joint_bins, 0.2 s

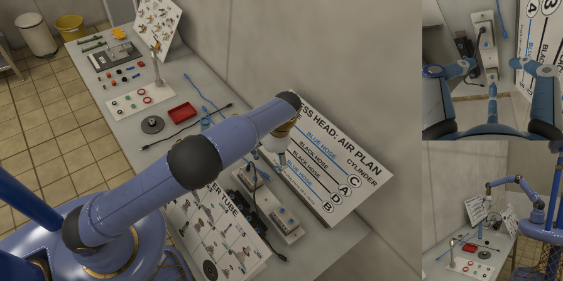R joints 25 45 41 77 -30 68 54, 609 -5 228, 1 1 -100, 82 -58 0, 65, tips 0 -40 142, 35 20 142, -35 21 143. Torso joints 593. Base. Camera 201 -321 982, 30 51 -81, 86 -50 0

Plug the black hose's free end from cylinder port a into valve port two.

136 121 114 135 138 122 163 116 128 128 128 128 128 128 128 128 128 128 128 128 128
